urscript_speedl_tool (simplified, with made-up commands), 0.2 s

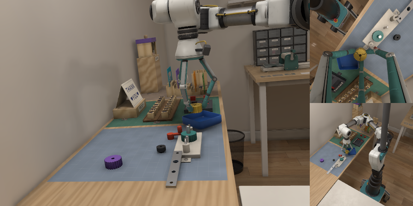R 94 224 829, 0 100 0, -100 0 3, 36, tips 0 -29 199, 19 11 200, -20 12 199. Camera 311, -3 23 97, 99 12 0

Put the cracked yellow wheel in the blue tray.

speedl(in_tool([-0.184, -0.062, 0.009, 0.00, 0.00, 0.00]), a=5)
rq_move(224)
set_thumb([0.000, 0.000, 0.000])
set_index([0.000, 0.000, 0.000])
set_middle([0.000, 0.000, 0.000])
